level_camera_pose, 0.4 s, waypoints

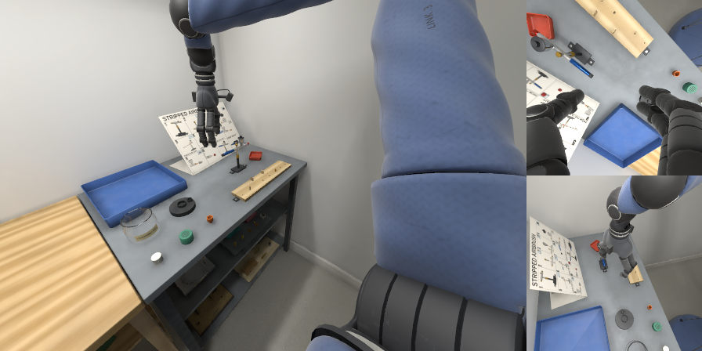R -191 233 645, -4 100 6, -3 6 -100, 91, tips 0 -63 177, 15 51 178, -15 51 178. Base. Camera 466, 0 54 84, 100 0 0
R452558411496600506497506400091t500500500i500500500m500500500 B500500500

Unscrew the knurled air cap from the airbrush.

R467554432493599509538511408058t500515498i500479482m500479482
